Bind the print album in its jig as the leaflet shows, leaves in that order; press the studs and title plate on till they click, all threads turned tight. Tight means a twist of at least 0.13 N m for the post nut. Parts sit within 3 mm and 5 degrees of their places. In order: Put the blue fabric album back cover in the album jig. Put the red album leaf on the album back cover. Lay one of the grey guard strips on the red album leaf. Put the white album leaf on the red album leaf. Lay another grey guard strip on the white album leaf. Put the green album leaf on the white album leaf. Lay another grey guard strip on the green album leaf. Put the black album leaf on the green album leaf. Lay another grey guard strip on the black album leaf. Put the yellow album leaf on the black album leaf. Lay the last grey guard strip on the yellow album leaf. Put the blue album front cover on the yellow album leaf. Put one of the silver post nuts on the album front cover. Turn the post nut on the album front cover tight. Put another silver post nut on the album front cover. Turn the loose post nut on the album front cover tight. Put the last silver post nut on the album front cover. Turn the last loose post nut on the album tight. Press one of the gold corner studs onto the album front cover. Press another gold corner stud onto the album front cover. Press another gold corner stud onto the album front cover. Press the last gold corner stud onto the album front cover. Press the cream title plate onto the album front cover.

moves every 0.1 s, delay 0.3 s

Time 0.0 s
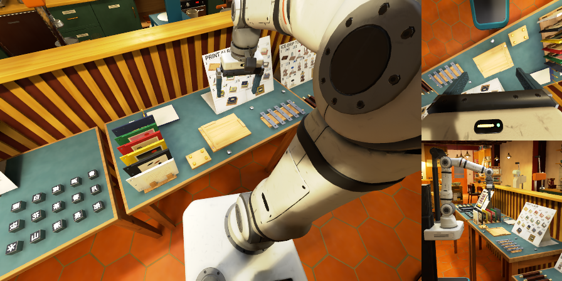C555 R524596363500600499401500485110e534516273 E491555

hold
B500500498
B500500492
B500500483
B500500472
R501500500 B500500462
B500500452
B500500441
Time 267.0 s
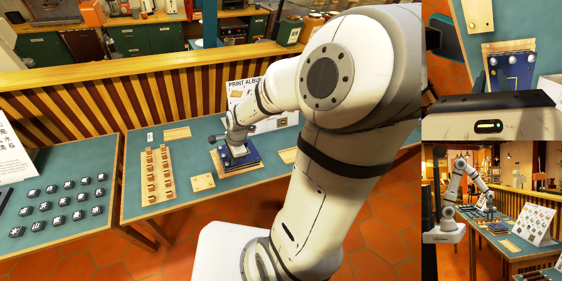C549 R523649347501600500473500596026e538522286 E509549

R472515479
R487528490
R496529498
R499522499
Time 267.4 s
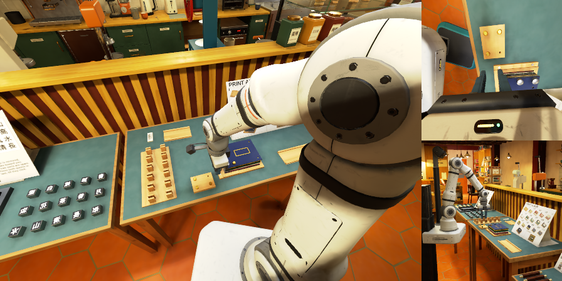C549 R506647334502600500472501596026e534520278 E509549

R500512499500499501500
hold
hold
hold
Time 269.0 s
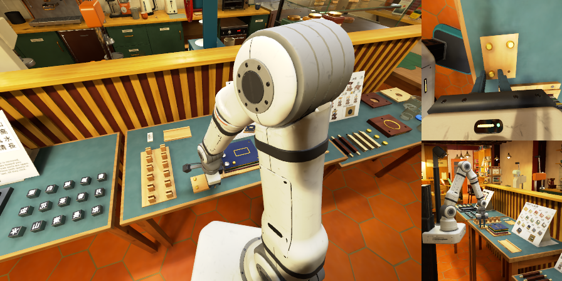C549 R502668331501600499471501596026e523527295 E509549

hold
hold
hold
R500490500
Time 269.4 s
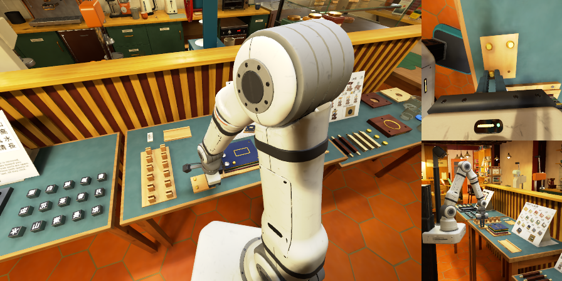C549 R502669331501600499471501596012e523527295 E509549

R501479502
R504469510
R509464522
R517466538500501500500
R522471550
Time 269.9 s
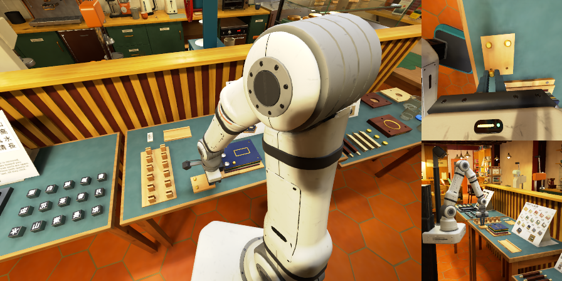C549 R503662332501600499471501596012e526525292 E509549

R524473556
R525474557
R525481557501500499500
R523492553
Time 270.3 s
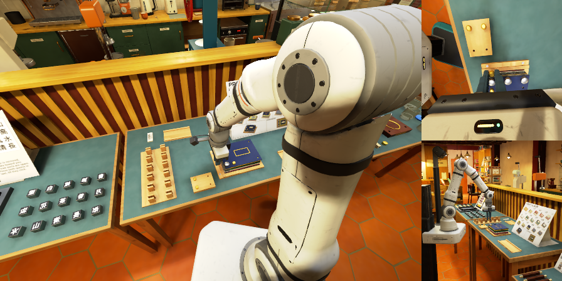C549 R510648350500600499472501596012e532523289 E509549

R514513535
R506531514
R501532502
R500524499
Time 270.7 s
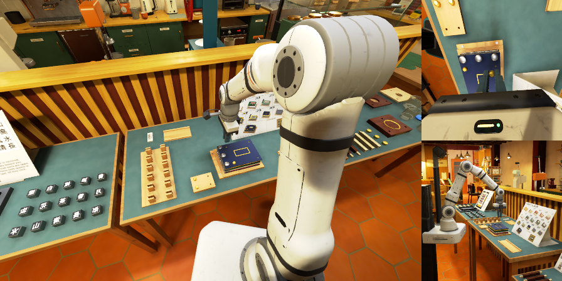C549 R520642373500600499472501596012e535526299 E509549

R500512499
hold
hold
R500502500500501500500
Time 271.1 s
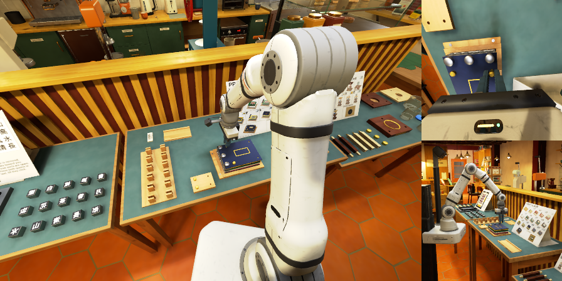C549 R521654374500600499472501596012e534531308 E509549

R500504501
R501505501
R501504500
R500504499
R500505500
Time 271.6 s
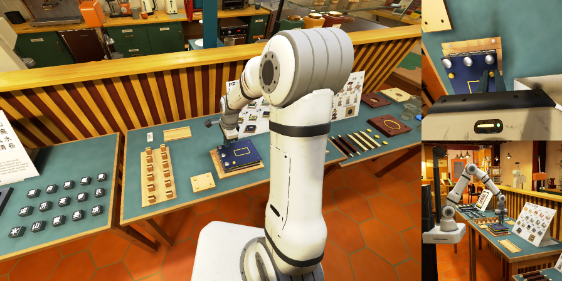C549 R521655374501600499473501596012e534532309 E509549

R500505500
R500505500
hold
hold
